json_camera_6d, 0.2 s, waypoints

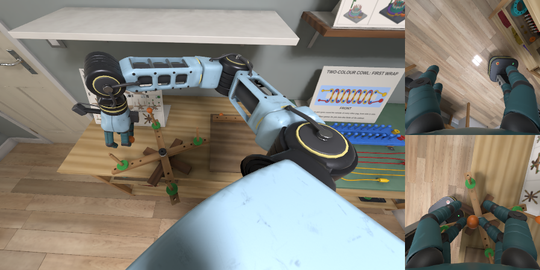R -257 9 442, -28 58 76, -11 -81 58, 36, tips 19 -26 131, 19 26 131, -19 19 133, -19 -18 133. L -636 280 162, 0 58 81, 75 -54 39, 112, tips 19 66 131, 19 -66 131, -19 -66 131, -19 66 131. Base. Head -42 55. Camera 639, 0 -58 -82
{"right": {"position": [-0.257, 0.009, 0.442], "rotation": [-0.953, -0.079, -0.291, -0.109, -0.810, 0.577], "gripper": 0.036, "thumb": [0.019, -0.026, 0.131], "index": [0.019, 0.026, 0.131], "middle": [-0.019, 0.019, 0.133], "ring": [-0.019, -0.018, 0.133]}, "left": {"position": [-0.636, 0.280, 0.162], "rotation": [-0.666, -0.609, 0.431, 0.746, -0.541, 0.387], "gripper": 0.112, "thumb": [0.019, 0.066, 0.131], "index": [0.019, -0.066, 0.131], "middle": [-0.019, -0.066, 0.131], "ring": [-0.019, 0.066, 0.131]}, "base": [0.000, 0.000, 0.000], "head": [-0.728, 0.953]}

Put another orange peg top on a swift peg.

{"right": {"position": [-0.316, 0.031, 0.448], "rotation": [-0.942, -0.047, -0.332, -0.161, -0.805, 0.571], "gripper": 0.036, "thumb": [0.019, -0.027, 0.131], "index": [0.019, 0.026, 0.131], "middle": [-0.019, 0.008, 0.130], "ring": [-0.019, -0.007, 0.130]}, "left": {"position": [-0.636, 0.280, 0.162], "rotation": [-0.666, -0.608, 0.432, 0.746, -0.542, 0.387], "gripper": 0.112, "thumb": [0.019, 0.066, 0.131], "index": [0.019, -0.066, 0.131], "middle": [-0.019, -0.066, 0.131], "ring": [-0.019, 0.066, 0.131]}, "base": [0.000, 0.000, 0.000], "head": [-0.727, 0.952]}
